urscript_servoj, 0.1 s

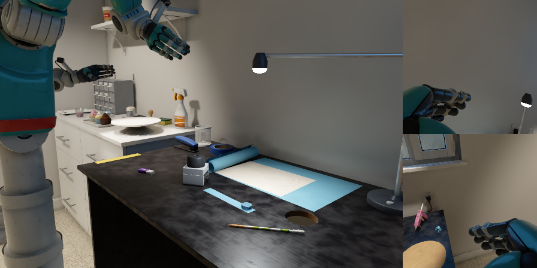R joints -13 131 6 144 -112 105 36, 250 -332 425, 64 -53 -55, -64 -77 0, 63, tips 10 -8 81, 14 69 82, 3 70 83, -8 70 80, -19 69 68. L joints -37 62 11 133 21 17 98, 269 131 373, 25 -96 -12, -90 -18 -40, 63, tips 10 8 81, 14 -69 82, 3 -70 83, -8 -70 80, -19 -69 68. Torso joints 474. Camera -120 -825 393, 62 75 -22, 77 -64 0
servoj([-0.2219, 2.2906, 0.1099, 2.5166, -1.9481, 1.8240, 0.6198]) # right
rq_move(0) # right
set_thumb([0.010, -0.008, 0.081]) # right
set_index([0.014, 0.069, 0.082]) # right
set_middle([0.003, 0.070, 0.083]) # right
set_ring([-0.008, 0.070, 0.080]) # right
set_little([-0.019, 0.069, 0.068]) # right
servoj([-0.6441, 1.0748, 0.1875, 2.3243, 0.3688, 0.2984, 1.7099]) # left
rq_move(0) # left
set_thumb([0.010, 0.008, 0.081]) # left
set_index([0.014, -0.069, 0.082]) # left
set_middle([0.003, -0.070, 0.083]) # left
set_ring([-0.008, -0.070, 0.080]) # left
set_little([-0.019, -0.069, 0.068]) # left
set_torso([0.474])

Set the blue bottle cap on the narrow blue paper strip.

servoj([-0.1449, 2.2947, 0.1116, 2.5124, -1.9113, 1.8300, 0.5611]) # right
servoj([-0.6619, 1.0859, 0.2167, 2.3426, 0.4016, 0.2885, 1.6920]) # left
set_torso([0.461])
